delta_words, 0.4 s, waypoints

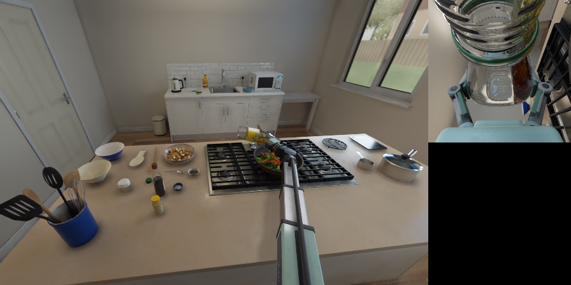R 305 516 960, -45 -8 89, -12 99 3, 78. Camera 730, 0 51 86, 100 0 0

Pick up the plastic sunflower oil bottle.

R left 4 near 11 close 5
